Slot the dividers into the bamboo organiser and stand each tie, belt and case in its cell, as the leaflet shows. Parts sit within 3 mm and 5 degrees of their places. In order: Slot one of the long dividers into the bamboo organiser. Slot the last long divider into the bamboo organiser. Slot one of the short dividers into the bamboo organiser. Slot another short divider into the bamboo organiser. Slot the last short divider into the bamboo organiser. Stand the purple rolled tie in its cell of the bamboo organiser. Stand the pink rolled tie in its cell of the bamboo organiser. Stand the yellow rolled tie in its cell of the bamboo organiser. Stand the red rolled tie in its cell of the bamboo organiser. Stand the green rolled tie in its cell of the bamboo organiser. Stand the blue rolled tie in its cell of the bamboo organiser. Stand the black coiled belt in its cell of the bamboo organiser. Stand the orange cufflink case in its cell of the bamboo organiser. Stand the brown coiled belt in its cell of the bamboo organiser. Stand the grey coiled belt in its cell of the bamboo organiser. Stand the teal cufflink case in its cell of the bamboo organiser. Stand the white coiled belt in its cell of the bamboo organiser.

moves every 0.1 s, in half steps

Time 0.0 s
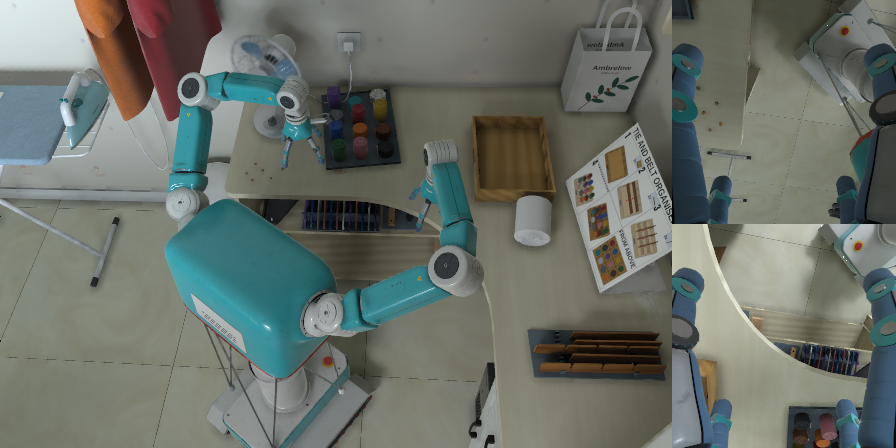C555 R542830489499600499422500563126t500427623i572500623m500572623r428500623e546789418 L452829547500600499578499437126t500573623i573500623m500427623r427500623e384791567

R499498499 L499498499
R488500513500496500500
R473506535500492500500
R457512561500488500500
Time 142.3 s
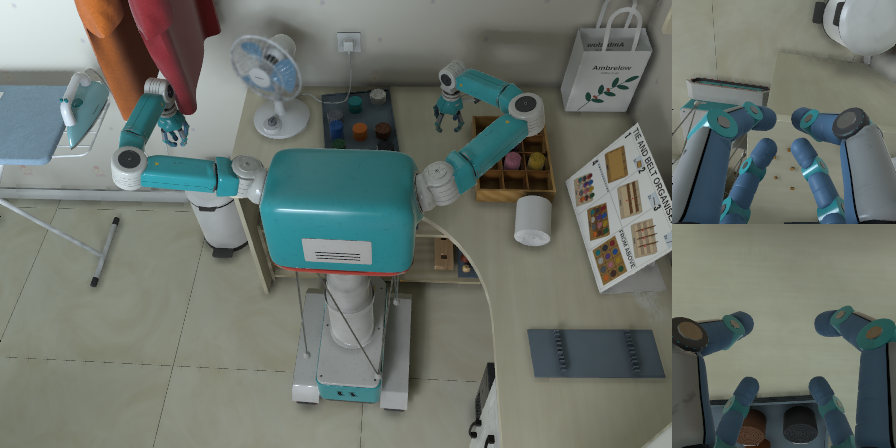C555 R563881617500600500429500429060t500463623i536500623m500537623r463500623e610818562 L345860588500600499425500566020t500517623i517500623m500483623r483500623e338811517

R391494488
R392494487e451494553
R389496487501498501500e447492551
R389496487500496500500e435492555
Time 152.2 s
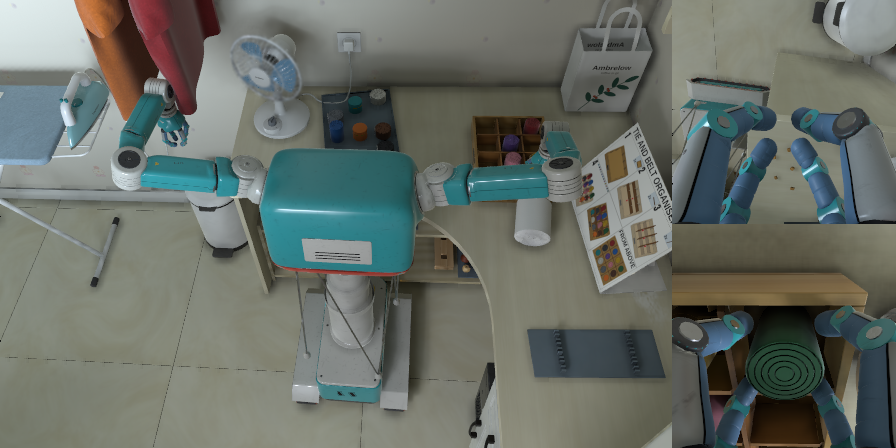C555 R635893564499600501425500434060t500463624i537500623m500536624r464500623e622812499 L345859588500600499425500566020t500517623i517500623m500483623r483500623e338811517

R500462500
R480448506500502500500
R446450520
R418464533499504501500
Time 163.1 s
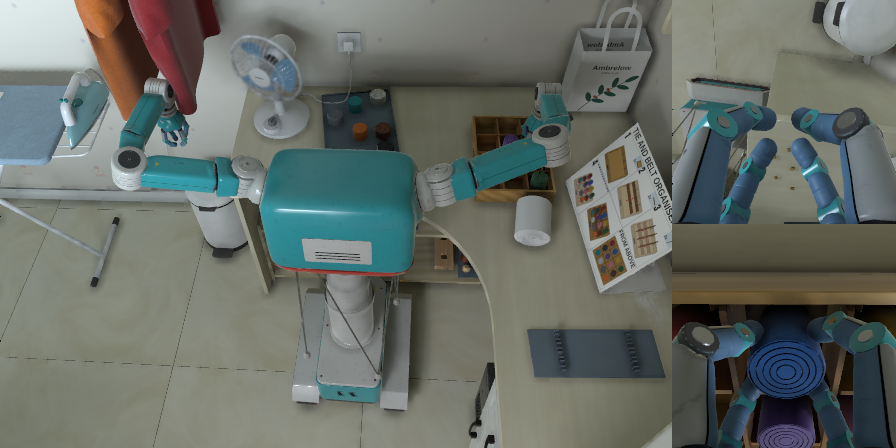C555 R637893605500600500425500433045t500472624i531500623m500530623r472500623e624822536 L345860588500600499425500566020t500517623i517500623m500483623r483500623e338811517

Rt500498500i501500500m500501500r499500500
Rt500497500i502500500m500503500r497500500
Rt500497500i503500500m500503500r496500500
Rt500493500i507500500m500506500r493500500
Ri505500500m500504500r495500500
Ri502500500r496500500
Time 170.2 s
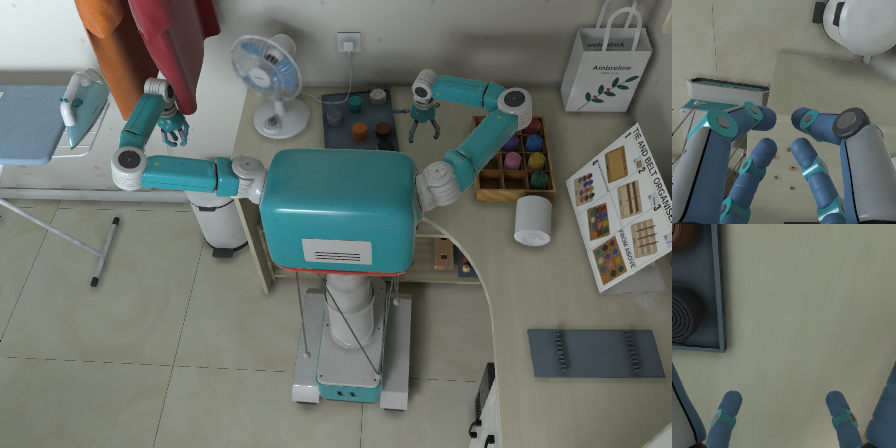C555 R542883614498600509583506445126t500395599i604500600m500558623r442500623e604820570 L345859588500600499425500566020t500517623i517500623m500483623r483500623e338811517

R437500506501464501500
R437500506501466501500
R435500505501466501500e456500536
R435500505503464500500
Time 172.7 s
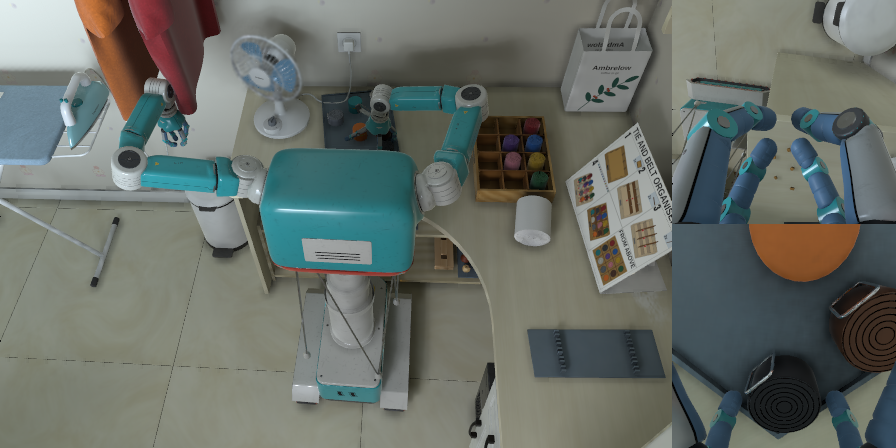C555 R506900618491599507599508513126t500395599i604500600m500558623r442500623e577833589 L345860589500600499425500566020t500517623i517500623m500483623r483500623e338811517

hold
hold
Rm500487501r513500501
hold
Rm500487501r513500501
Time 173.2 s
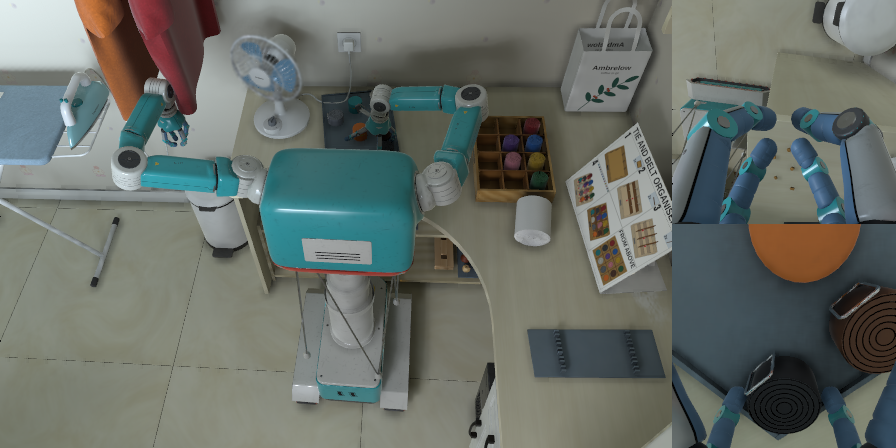C555 R506900618491599507599508513126t500395599i604500600m500550624r450500624e577833590 L345860589500600499425500566020t500517623i517500623m500483623r483500623e338811517

Rm500487499r513500499
R501498499m500487499r513500499
Rm500487499r513500499
Rm500487499r513500499
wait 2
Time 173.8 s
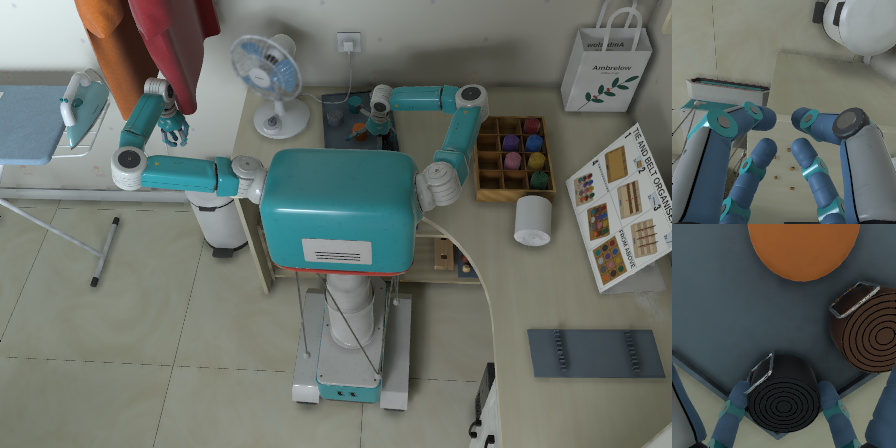C555 R506900618491599507599508513126t500395599i604500600m500545624r456500624e577833589 L345860589500600499425500566020t500517623i517500623m500483623r483500623e338811517

R506472500
R516450501
R548446507501502501500
R581456510
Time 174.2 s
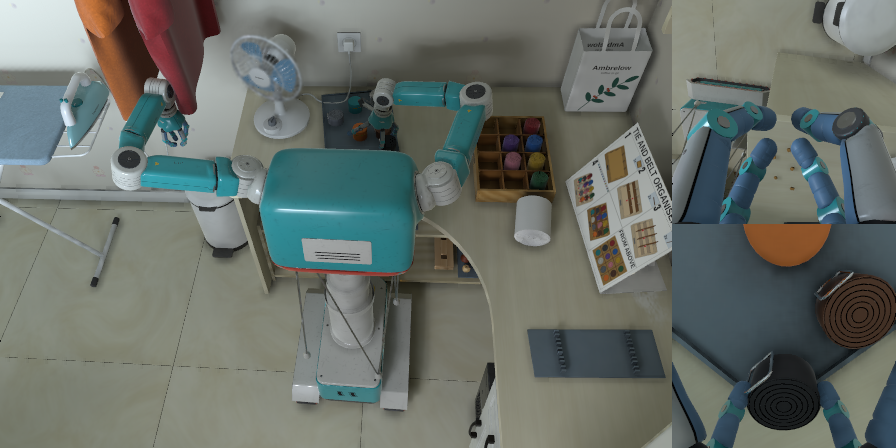C555 R510893619490599508599509512126t500395599i604500600m500544624r455500624e582829587 L345860588500600499425500566020t500517623i517500623m500483623r483500623e338811517

R601468512500504500500e573474456
R605478513499504499500
R605484513499504499500
R605486513500504500500
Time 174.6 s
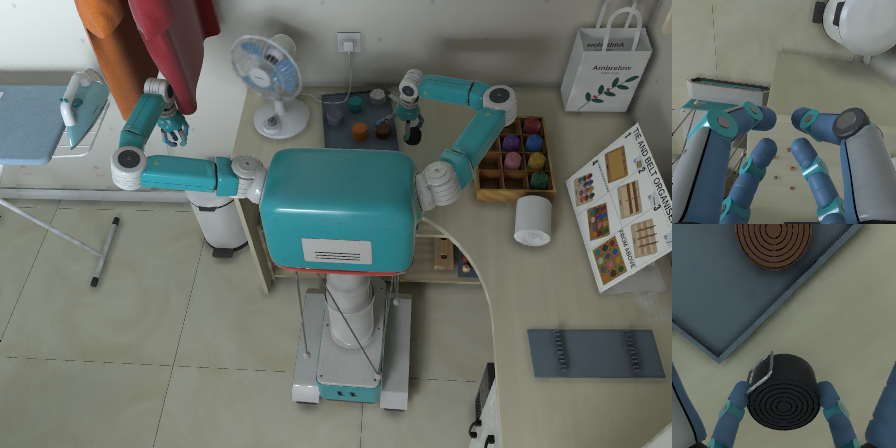C555 R533888621490599508599509509126t500395599i604500600m500544624r455500624e597825578 L345860589500600499425500566020t500517623i517500623m500483623r483500623e338811517

R605484513501504499500
R605484513500504497500
R605482513499506499500
R607484515
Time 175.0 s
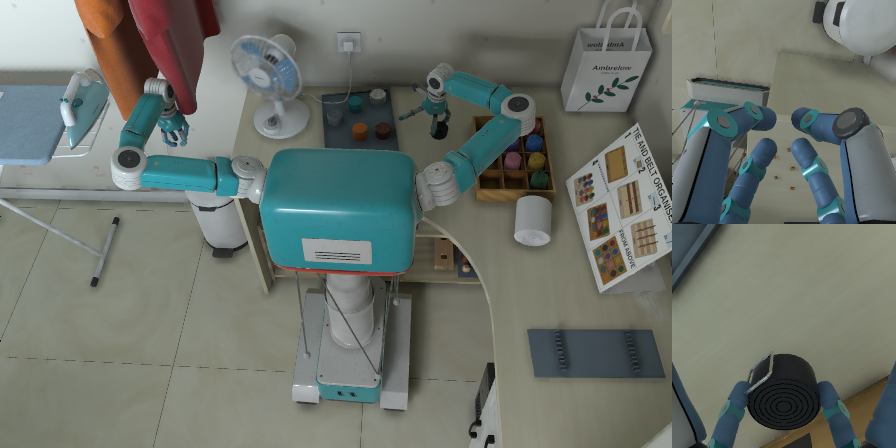C555 R555885625491599508599509506126t500395599i604500600m500544624r455500624e608824567 L345860589500600499425500566020t500517623i517500623m500483623r483500623e338811517

R605484513500504500500
R605484513501504499500
R605484513501504499500
R605482513500504500500e515492475
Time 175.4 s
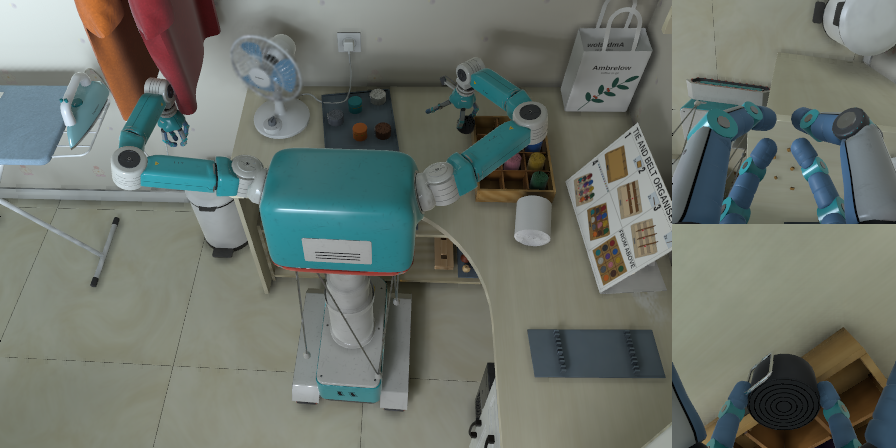C555 R578883628491599509600509503126t500395599i604500600m500544624r455500624e614824559 L345860589500600499425500566020t500517623i517500623m500483623r483500623e338811517

R604484512499504499500e511492480
R604484515500506497500
R602484513
R598484512500504500500
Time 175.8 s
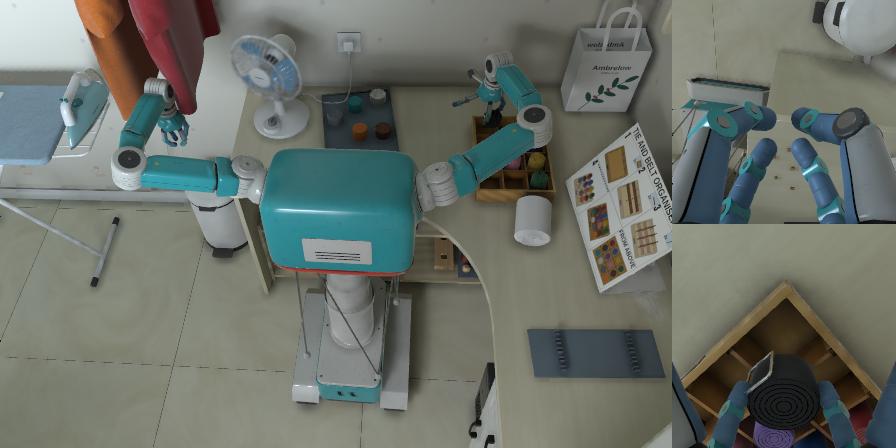C555 R600880631492599509600508500126t500395599i604500600m500544624r455500624e616823555 L345859588500600499425500566020t500517623i517500623m500483623r483500623e338811517

R577488509500504500500
R550492505
R523494502
hold
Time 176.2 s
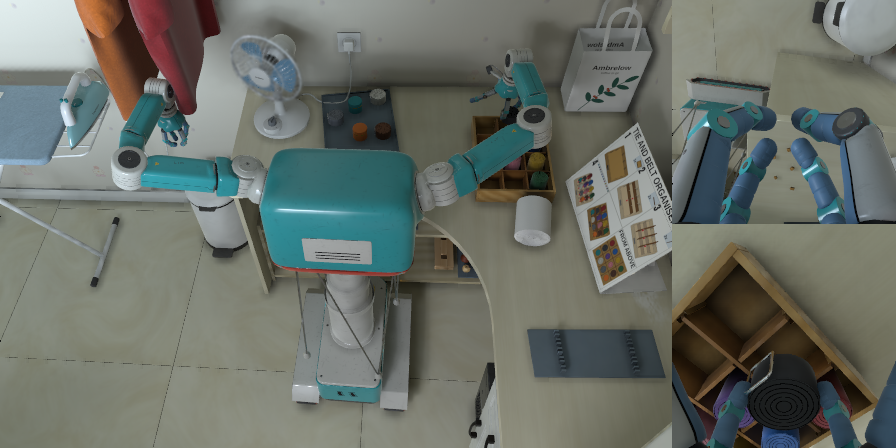C555 R612878633491599509600509498126t500395599i604500600m500544624r455500624e616824556 L345860589500600499425500566020t500517623i517500623m500483623r483500623e338811517

R500496500
hold
hold
R501514499
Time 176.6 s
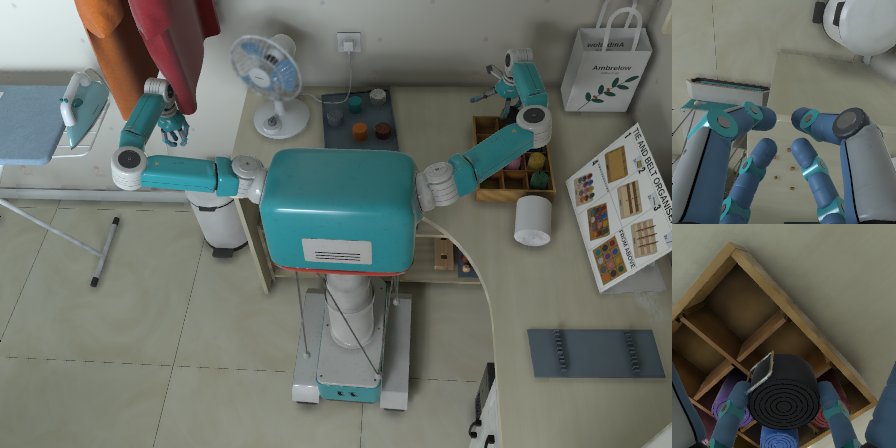C555 R612878633492599509600509498126t500395599i604500600m500544624r455500624e616824556 L345860589500600499425500566020t500517623i517500623m500483623r483500623e338811517

R503532497
R503548497497500500500
R501552499
R500544500
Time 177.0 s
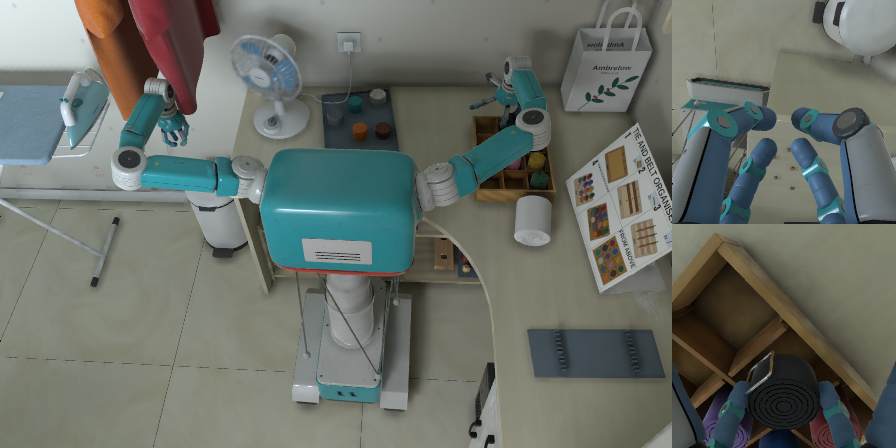C555 R613888633492599508600509498126t500395599i604500600m500544624r455500624e616828557 L345860589500600499425500566020t500517623i517500623m500483623r483500623e338811517

R500530497
R500512497
hold
R500496500
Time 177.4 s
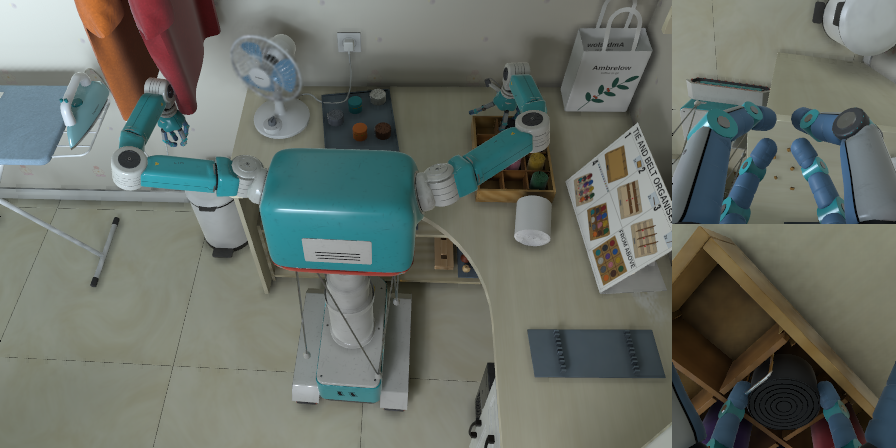C555 R613892633492599508600509498126t500395599i604500600m500544624r455500624e616830557 L345860589500600499425500566020t500517623i517500623m500483623r483500623e338811517

hold
R501500499
R500512500
R500528500
R501532499
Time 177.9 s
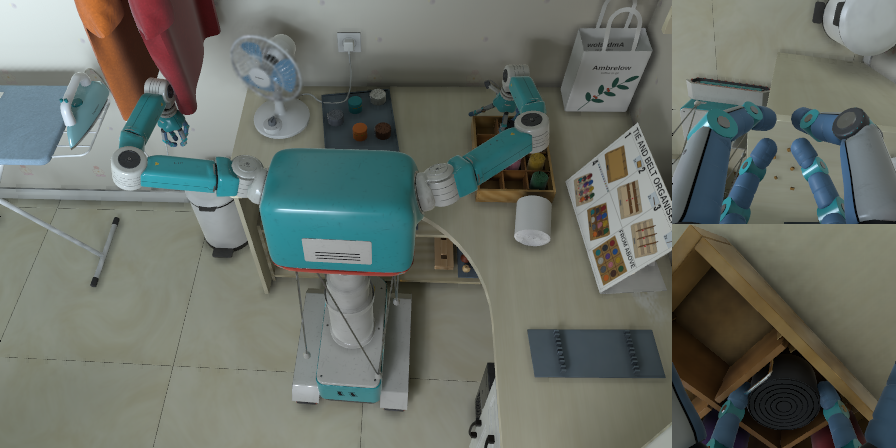C555 R613894633492599508600509498126t500395599i604500600m500544624r455500624e616831557 L345860588500600499425500566020t500517623i517500623m500483623r483500623e338811517

R501526499
R499514499
hold
hold
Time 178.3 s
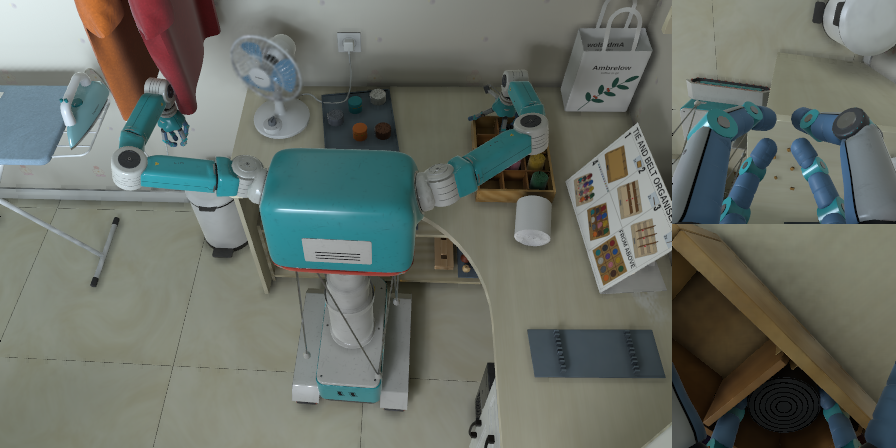C555 R613900633492599508600509498126t500395599i604500600m500544624r455500624e616833558 L345860588500600499425500566020t500517623i517500623m500483623r483500623e338811517

hold
Rm500506500r494500500
Rm500509500r491500500
Rm500511500r489500500
R501498499m500508499r491500499
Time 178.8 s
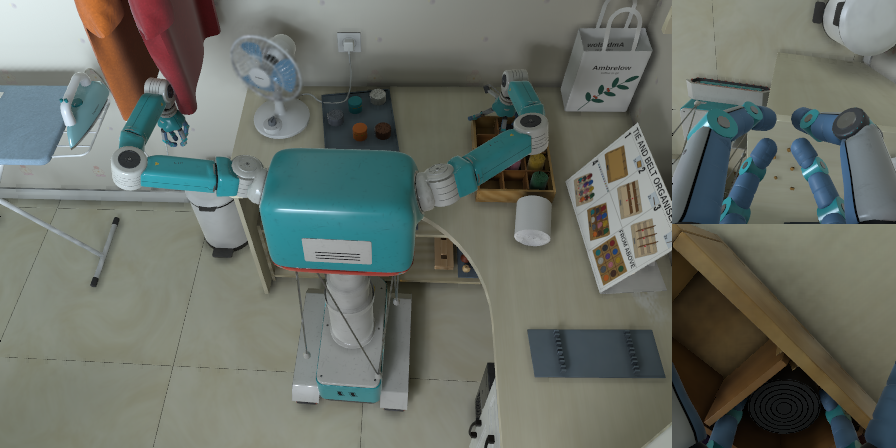C555 R613900633492599508600508498126t500395599i604500600m500549625r450500625e616833558 L345860589500600499425500566020t500517623i517500623m500483623r483500623e338811517

Rm500506499r494500499
Rm500504498r496500498
Rm500503499r498500498
Rm500502499r499500498
Rm500502499
Rm500501500r498500500
Rr497500501
Rm500501501
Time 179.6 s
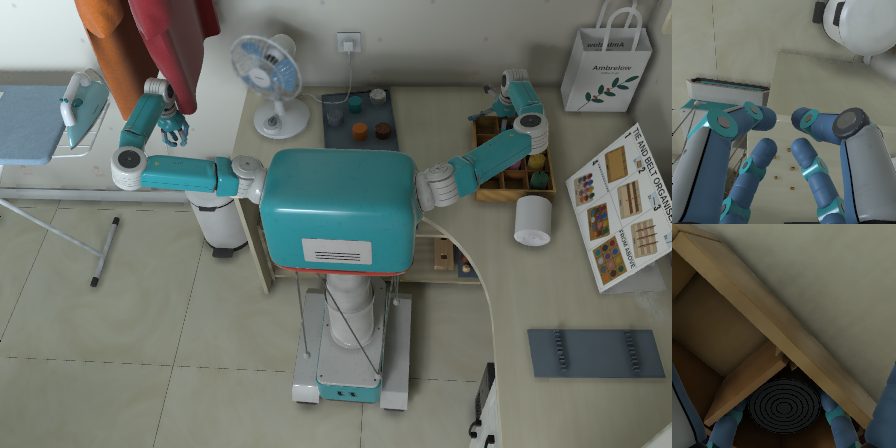C555 R613900633492599508600508498126t500395599i604500600m500548624r452500624e616833558 L345860589500600499425500566020t500517623i517500623m500483623r483500623e338811517

R501496499r498500502
R501482499m500501501
R500464497
R499454499r501500500
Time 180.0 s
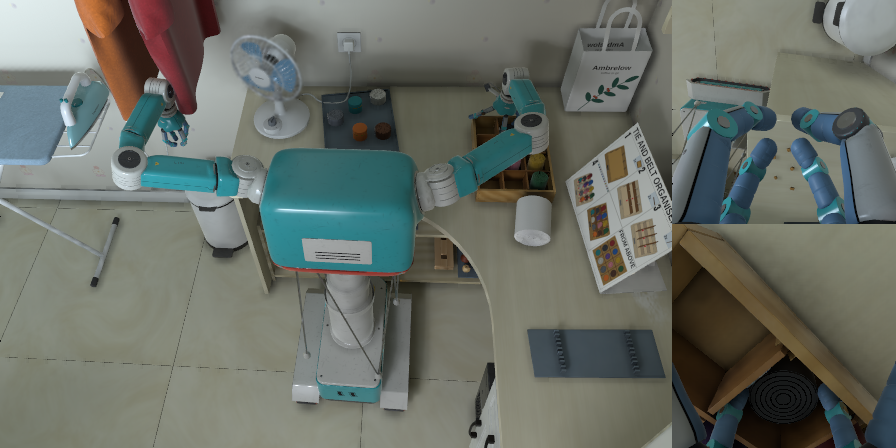C555 R613896633492599508600508498126t500395599i604500600m500548625r450500625e616831557 L345860589500600499425500566020t500517623i517500623m500483623r483500623e338811517

R492454500m500500499r501500499
R463456501500506500500m500500499e497476500
R431460504500512500500r500500499e493472504
R404472506500514500500m500501499r499500498
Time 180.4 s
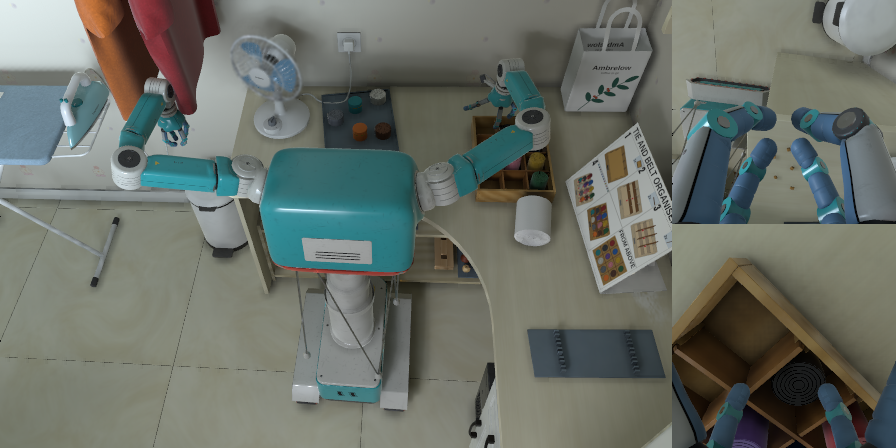C555 R606888633492599508599508494126t500395599i604500600m500548624r452500625e615826557 L345859588500600500425500566020t500517623i517500623m500483623r483500623e338811517

R390486507500516500500
R387490507501518501500r499500499
R386492505501520501500
R386492505500520500500
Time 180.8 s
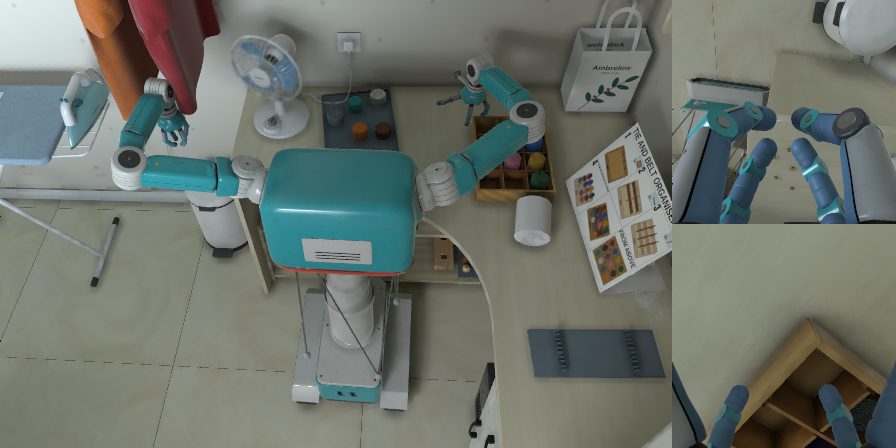C555 R585886635493599510598508483126t500395599i604500600m500549623r451500623e611825563 L345860589500600499425500566020t500517623i517500623m500483623r483500623e338811517

R384494507499518501500
R387494507500518503500
R387492507501518501500e451494550
R386492505500518500500e444492552
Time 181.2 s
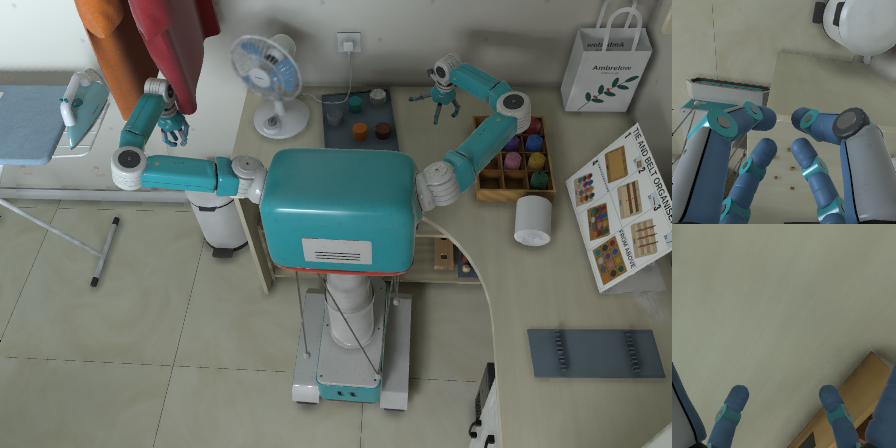C555 R558885636495599510594509468126t500395599i604500600m500549623r451500623e602824573 L345859588500600499425500566020t500517623i517500623m500483623r483500623e338811517

R386492505500518500500e440494550
R387494507500520500500e434496548
R386494505500520500500
R386494505500518500500
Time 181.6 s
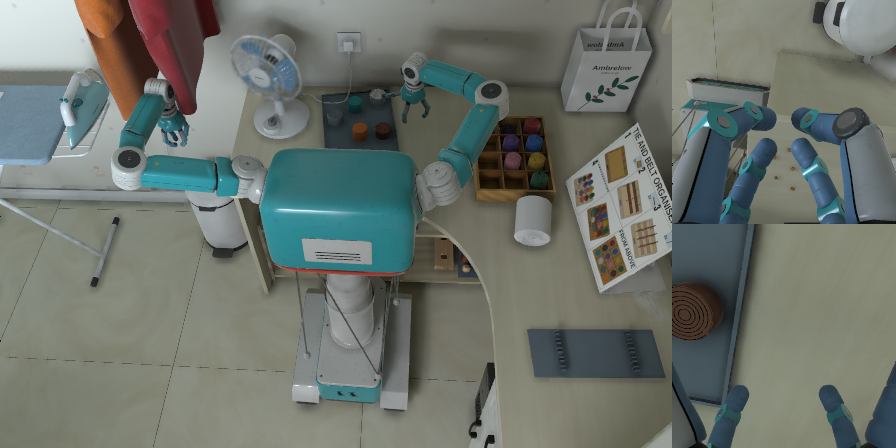C555 R533884638497599511589508455126t500395599i604500600m500549623r451500623e588823584 L345860588500600499425500566020t500517623i517500623m500483623r483500623e338811517

R386490505501518501500
R388492505501518501500
R387494507501518501500
R388500505500518500500
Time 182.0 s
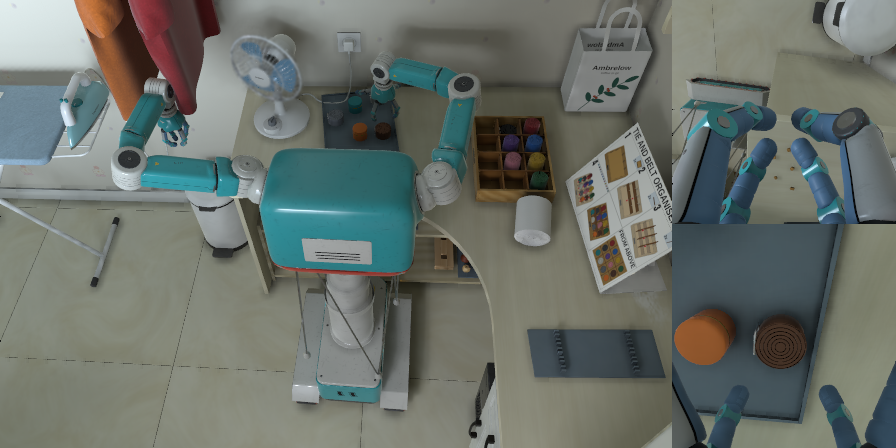C555 R509883640498599512582508443126t500395599i604500600m500549623r451500623e568823591 L345860589500600499425500566020t500517623i517500623m500483623r483500623e338811517

R395506504500518500500
R424514503500512500500
R455522502501506501500
R480516501501504501500
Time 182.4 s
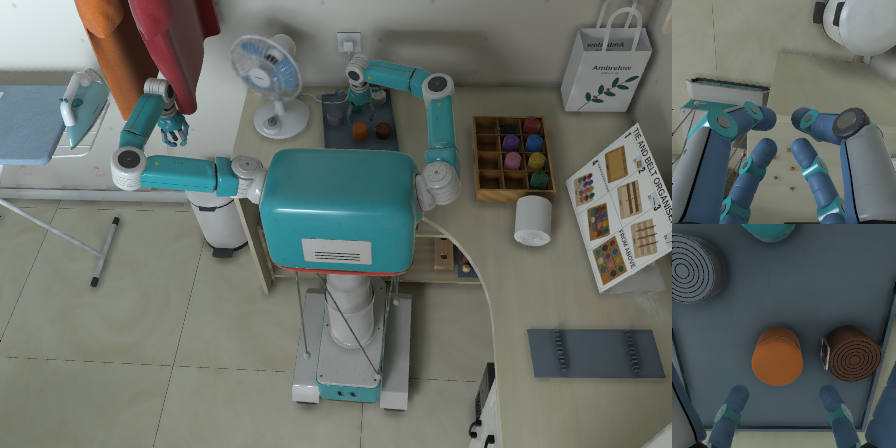C555 R493885640499599511577508436126t500395599i604500600m500549623r451500623e552826594 L345860588500600499425500566020t500517623i517500623m500483623r483500623e338811517

hold
hold
hold
hold
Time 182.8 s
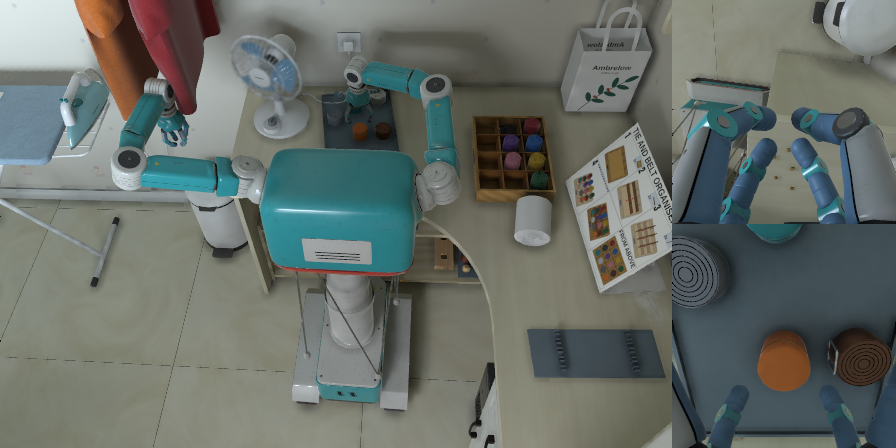C555 R491887641499599512576508435126t500395599i604500600m500549623r451500623e551826594 L345860588500600499425500566020t500517623i517500623m500483623r483500623e338811517

hold
Rm500504500r496500500
hold
hold
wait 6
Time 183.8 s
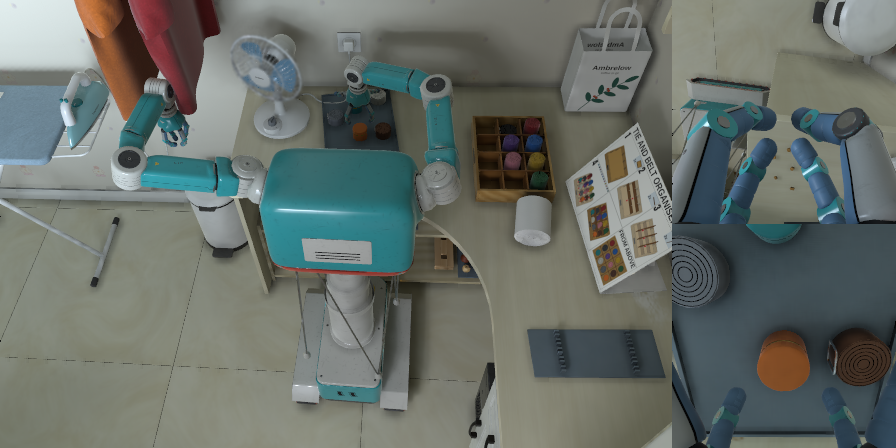C555 R491887641499599512576508435126t500395599i604500600m500553623r447500623e551826594 L345860589500600499425500566020t500517623i517500623m500483623r483500623e338811517

R501514499
R501528499
R499536499
R499534499
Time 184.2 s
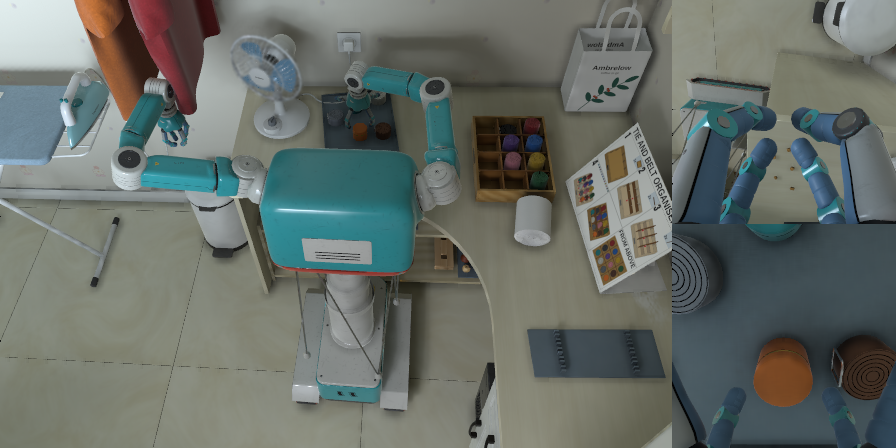C555 R491893641499599512576508435126t500395599i604500600m500553623r447500623e551829595 L345860589500600499425500566020t500517623i517500623m500483623r483500623e338811517

R500530497
R501522499
R500510500
R499502499
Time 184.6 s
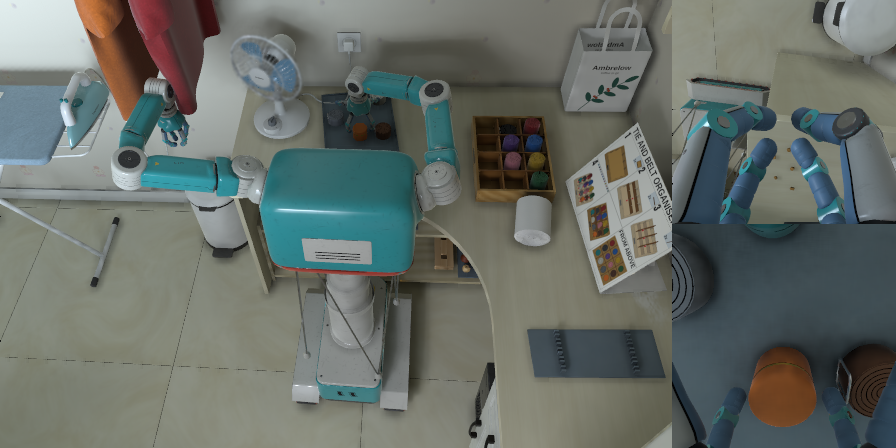C555 R491898641499599512576508435126t500395599i604500600m500553623r447500623e551832595 L345860589500600499425500566020t500517623i517500623m500483623r483500623e338811517

hold
hold
Rm500491500r510500500
Rm500490500
Rm500490500r510500500
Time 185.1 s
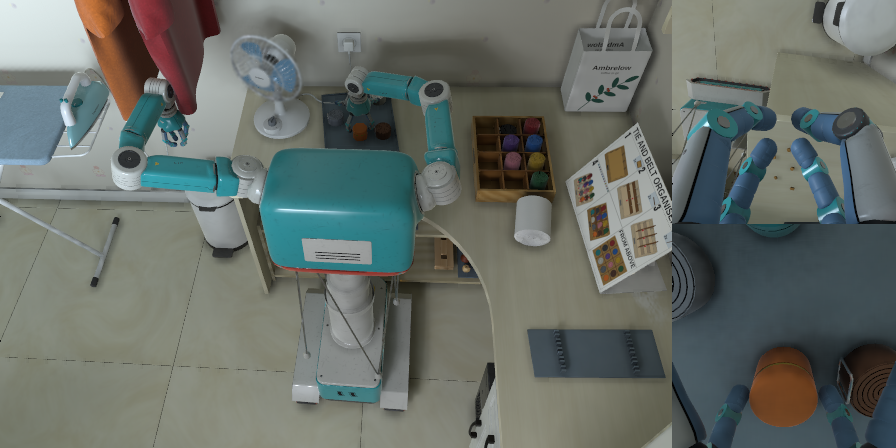C555 R491898640499599512576508435126t500395599i604500600m500547623r454500623e551832595 L345860589500600499425500566020t500517623i517500623m500483623r483500623e338811517

Rm500491500r508500500
Rm500491500r508500500
Rm500490499r509500500
Rm500490499
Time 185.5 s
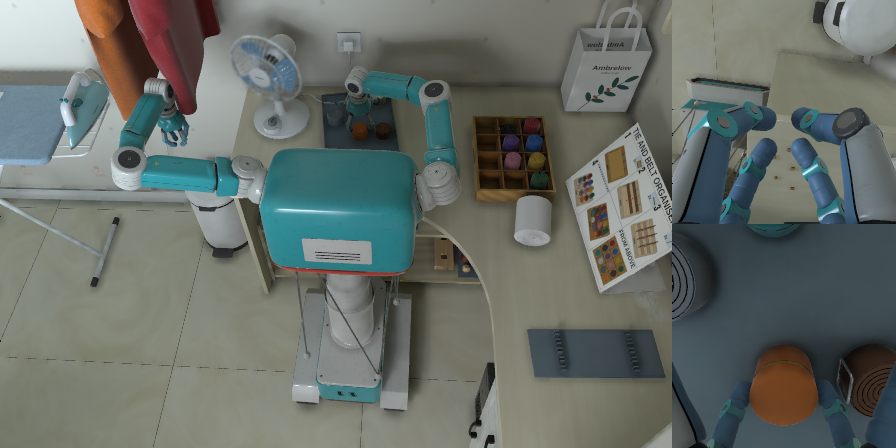C555 R491898640499599512576508435126t500395599i604500600m500542624r457500624e551832595 L345860589500600499425500566020t500517623i517500623m500483623r483500623e338811517

Rr508500499
hold
Rm500491499
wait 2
R501468499
R510440495500498500500
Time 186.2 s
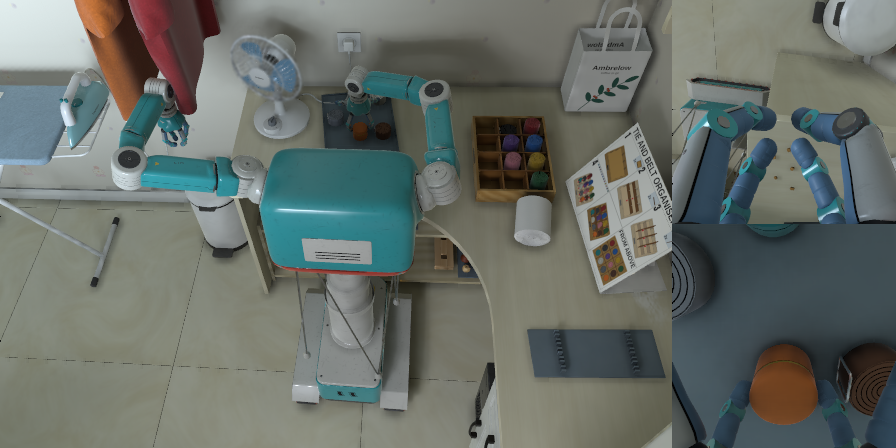C555 R491896640499599512576508435126t500395599i604500600m500542624r457500624e551831595 L345860589500600499425500566020t500517623i517500623m500483623r483500623e338811517

R536426487500494500500
R567430478500488500500
R591450470500484500500
R603470465500482500500
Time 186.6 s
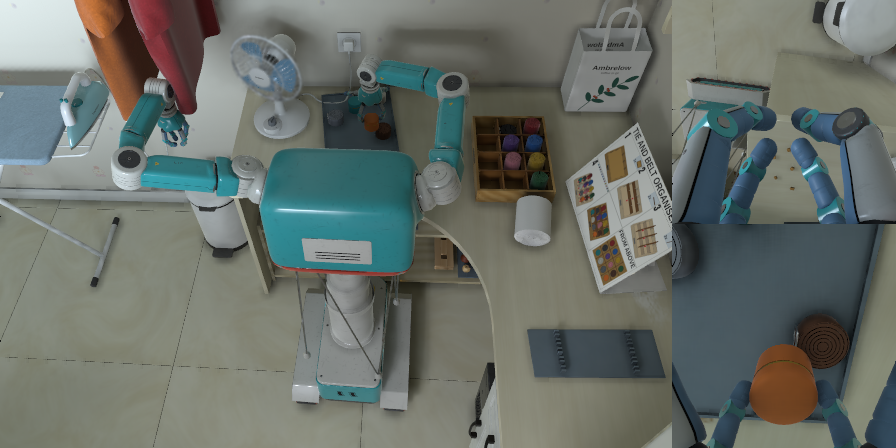C555 R501883637498599512580509440126t500395599i604500600m500542624r457500624e566823592 L345860589500600499425500566020t500517623i517500623m500483623r483500623e338811517

R608484464500482500500e606484462
R608490464499482499500e599484455
R605492458499480499500
R603490451500480500500
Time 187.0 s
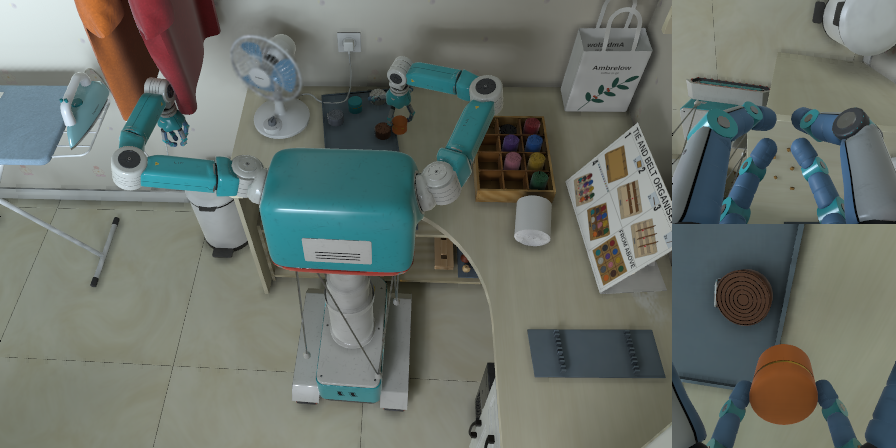C555 R527880628497599512588509454126t500395599i604500600m500542624r457500624e588820582 L345859589500600499425500566020t500517623i517500623m500483623r483500623e338811517

R600490446500480500500
R597490440499482499500
R593490436499482499500
R591490432500480500500
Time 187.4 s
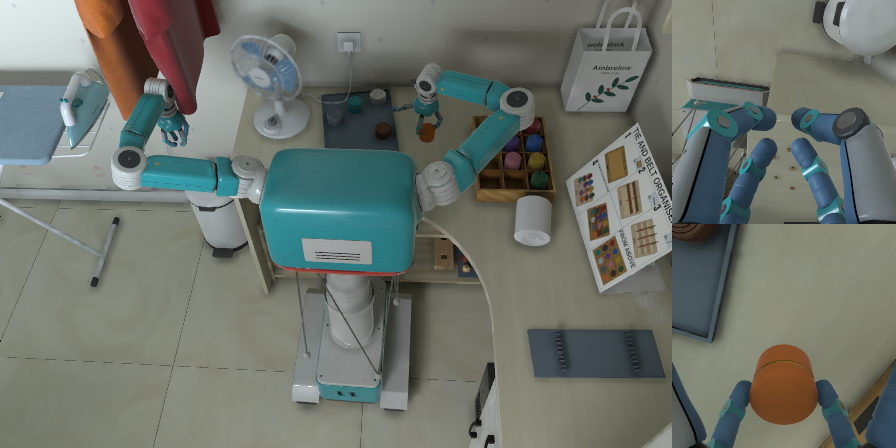C555 R548879616495599511594509466126t500395599i604500600m500542624r457500624e607819566 L345860589500600499425500566020t500517623i517500623m500483623r483500623e338811517

R589490428499480499500
R587490425499480499500
R582490424500480500500
R581490419500482500500
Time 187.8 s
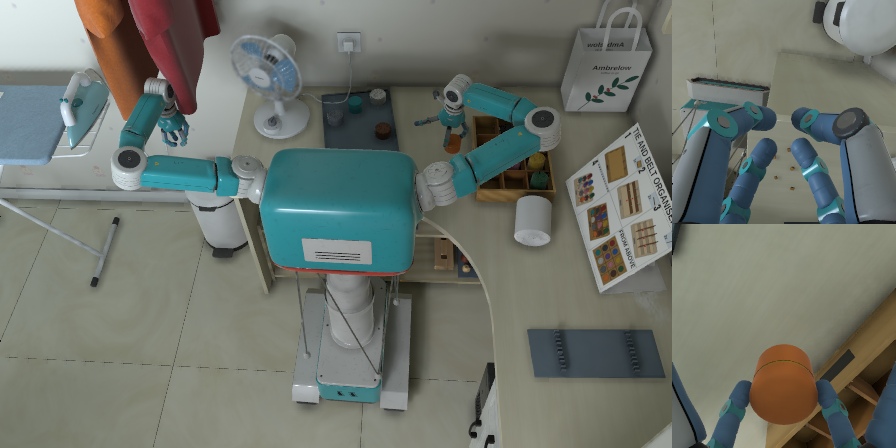C555 R564878602493599510597509479126t500395599i604500600m500542624r457500624e620816543 L345860589500600499425500566020t500517623i517500623m500483623r483500623e338811517

R579490418499482499500
R578490417499480499500
R576490418499480499500
R572492420499482499500
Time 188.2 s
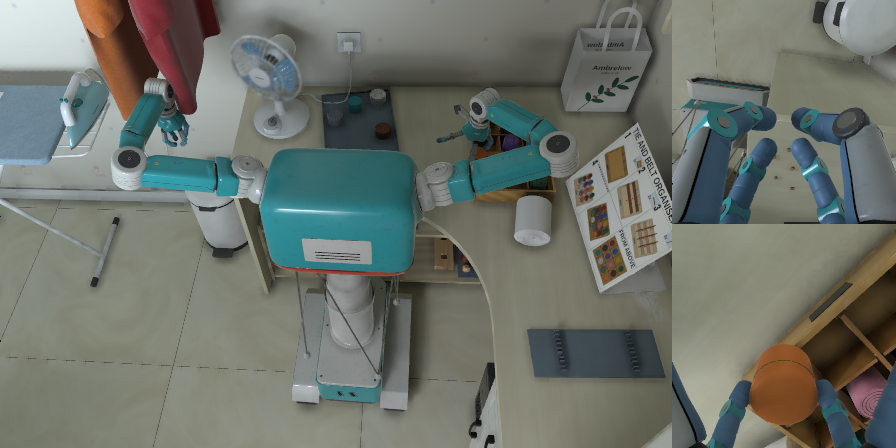C555 R583876583492599509600509495126t500395599i604500600m500542624r457500624e624812517 L345860588500600499425500566020t500517623i517500623m500483623r483500623e338811517

R557492436500486500500
R538494456500490500500e489496435
R518496478
R507498493
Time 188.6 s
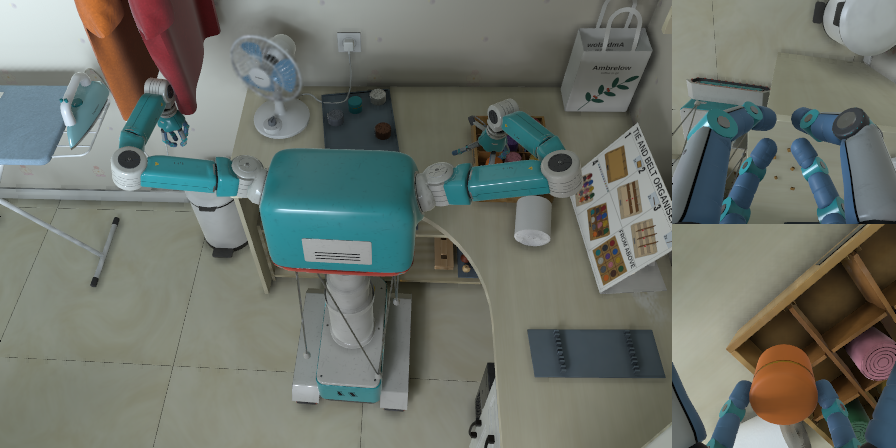C555 R591875572491599509600509503126t500395599i604500600m500542624r457500624e622811501 L345860588500600499425500566020t500517623i517500623m500483623r483500623e338811517

R501498499
hold
R500500500
R499516499499500499500
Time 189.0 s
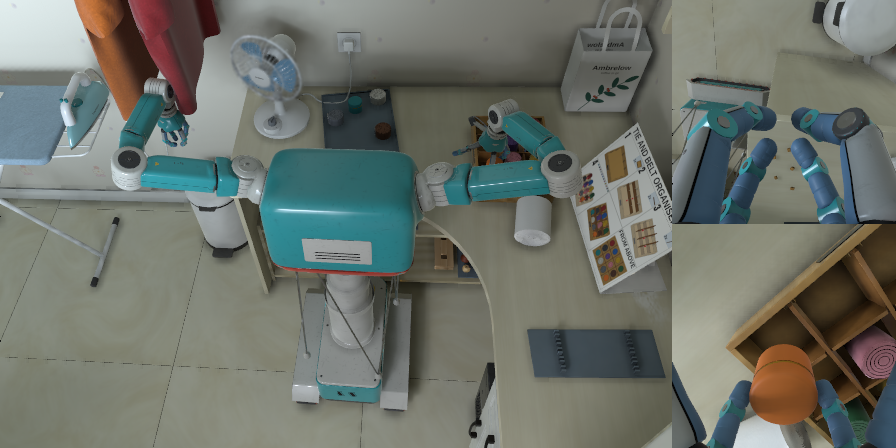C555 R592876572491599508600509503126t500395599i604500600m500542624r457500624e622811501 L345859588500600499425500566020t500517623i517500623m500483623r483500623e338811517

R497534500
R497550500
R499556499
R500546497
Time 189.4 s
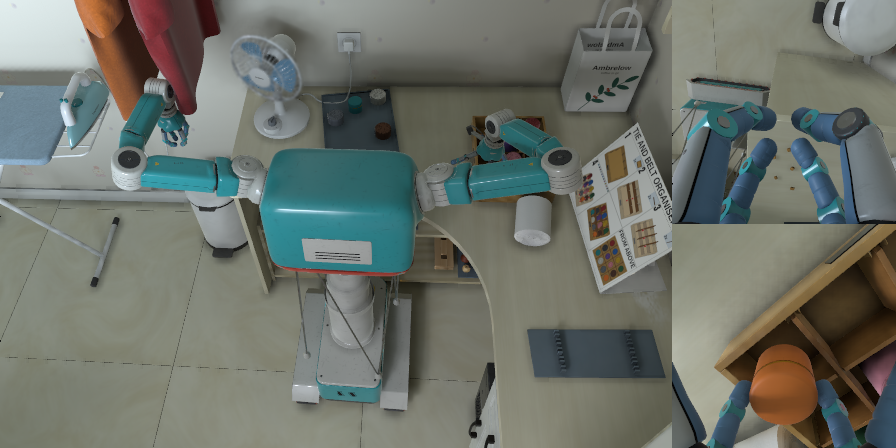C555 R591887572492599507600508503126t500395599i604500600m500542624r457500624e622811505 L345859588500600499425500566020t500517623i517500623m500483623r483500623e338811517

R500532497
R500514500
R500504500
hold
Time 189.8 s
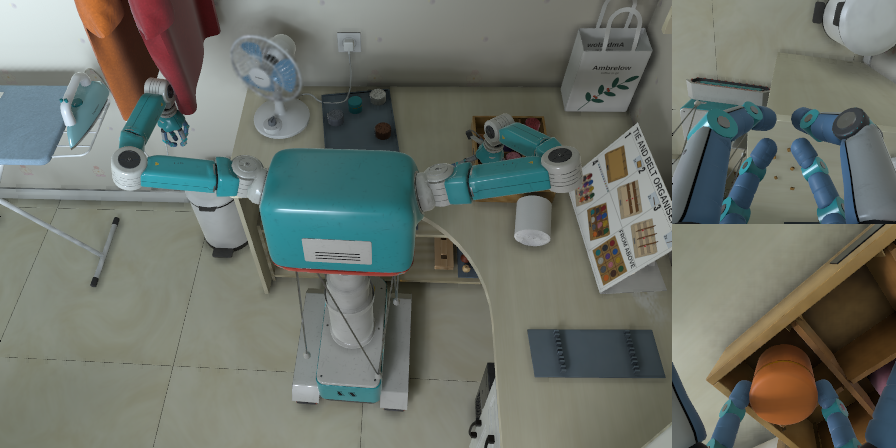C555 R591890572492599508600508503126t500395599i604500600m500542624r457500624e623812506 L345859588500600499425500566020t500517623i517500623m500483623r483500623e338811517

hold
R499512499
R500528500
R500534500
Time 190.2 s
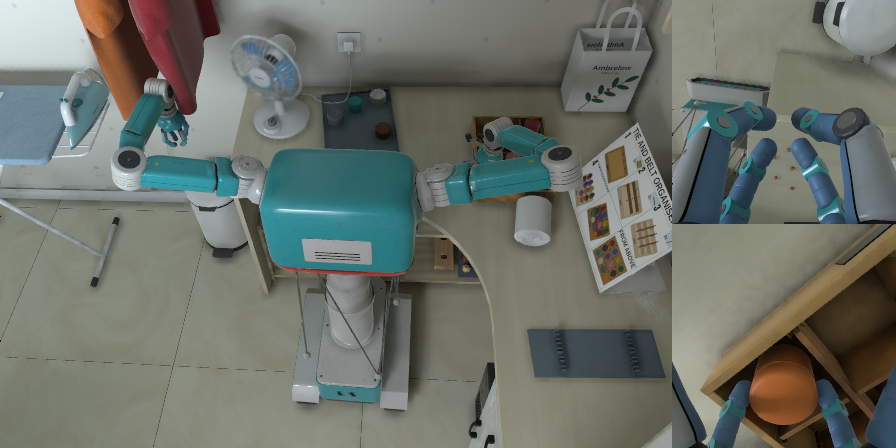C555 R591893572492599508600508503126t500395599i604500600m500542624r457500624e623812508 L345860588500600499425500566020t500517623i517500623m500483623r483500623e338811517

R501528499
R500514497
hold
R500500497
